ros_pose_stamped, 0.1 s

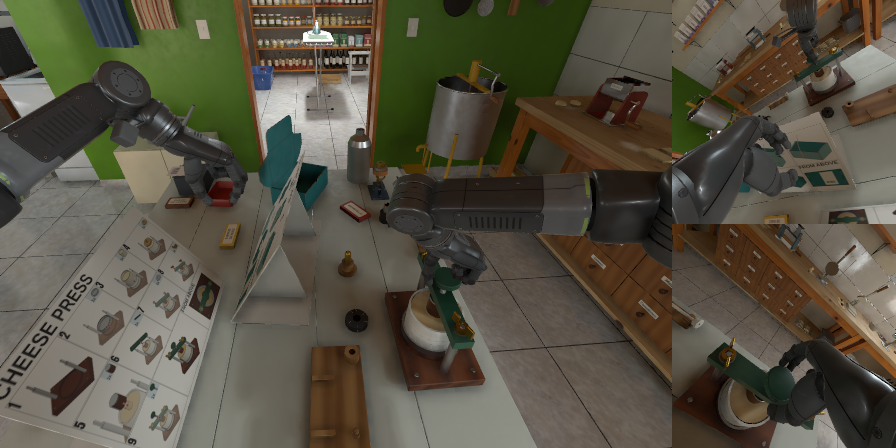R 468 -266 209, 0 -1 -100, 4 -100 1, 57, tips 14 10 124, 24 83 126, 6 83 125, -10 40 62, -21 39 57. L 601 162 337, 0 0 -100, -20 98 0, 31, tips 15 -24 124, 23 -70 125, 6 -70 125, -10 -40 66, -22 -40 59. Base. Camera 82 -9 666, 78 -8 -62, -10 -99 0
right_pose: {position: {x: 0.4684, y: -0.2661, z: 0.2090}, orientation: {x: 1.000, y: 0.020, z: 0.001, w: 0.004}}
right_gripper: {position: 0.0573}
right_thumb: {thumb_x: 0.0139, thumb_y: 0.0103, thumb_z: 0.1242}
right_index: {index_x: 0.0242, index_y: 0.0826, index_z: 0.1256}
right_middle: {middle_x: 0.0060, middle_y: 0.0827, middle_z: 0.1255}
right_ring: {ring_x: -0.0098, ring_y: 0.0401, ring_z: 0.0619}
right_little: {little_x: -0.0214, little_y: 0.0393, little_z: 0.0570}
left_pose: {position: {x: 0.6015, y: 0.1616, z: 0.3374}, orientation: {x: -0.100, y: 0.995, z: 0.000, w: 0.001}}
left_gripper: {position: 0.0310}
left_thumb: {thumb_x: 0.0151, thumb_y: -0.0238, thumb_z: 0.1241}
left_index: {index_x: 0.0235, index_y: -0.0696, index_z: 0.1254}
left_middle: {middle_x: 0.0058, middle_y: -0.0700, middle_z: 0.1247}
left_ring: {ring_x: -0.0098, ring_y: -0.0403, ring_z: 0.0660}
left_little: {little_x: -0.0215, little_y: -0.0396, little_z: 0.0591}
base: {forward: 0.0000, left: 0.0000, turn_left: 0.000}

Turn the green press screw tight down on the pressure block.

right_pose: {position: {x: 0.4685, y: -0.2662, z: 0.2089}, orientation: {x: 1.000, y: 0.020, z: 0.001, w: 0.004}}
right_gripper: {position: 0.0565}
right_thumb: {thumb_x: 0.0149, thumb_y: 0.0110, thumb_z: 0.1242}
right_index: {index_x: 0.0242, index_y: 0.0824, index_z: 0.1256}
right_middle: {middle_x: 0.0058, middle_y: 0.0821, middle_z: 0.1255}
right_ring: {ring_x: -0.0098, ring_y: 0.0400, ring_z: 0.0650}
right_little: {little_x: -0.0214, little_y: 0.0393, little_z: 0.0591}
left_pose: {position: {x: 0.6015, y: 0.1616, z: 0.3372}, orientation: {x: -0.101, y: 0.995, z: 0.000, w: 0.000}}
left_gripper: {position: 0.0307}
left_thumb: {thumb_x: 0.0150, thumb_y: -0.0240, thumb_z: 0.1240}
left_index: {index_x: 0.0235, index_y: -0.0695, index_z: 0.1252}
left_middle: {middle_x: 0.0058, middle_y: -0.0704, middle_z: 0.1247}
left_ring: {ring_x: -0.0098, ring_y: -0.0402, ring_z: 0.0653}
left_little: {little_x: -0.0215, little_y: -0.0396, little_z: 0.0589}
base: {forward: -0.0002, left: 0.0000, turn_left: 0.000}
